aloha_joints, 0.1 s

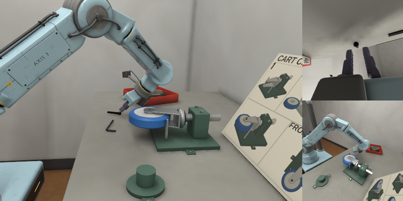R joints -24 45 13 84 3 89 25, 448 373 34, -58 33 -75, -50 -87 1, 22. Torso joints 372. Base. Camera 405 -492 305, 15 95 -27, 99 -15 4
[-0.423, 0.782, 0.219, 1.467, 0.056, 1.546, 0.435, 0.30, 0.372, 0.000, 0.000, 0.000]

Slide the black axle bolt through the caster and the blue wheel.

[-0.427, 0.783, 0.219, 1.477, 0.064, 1.532, 0.438, 0.30, 0.372, 0.000, 0.000, 0.000]
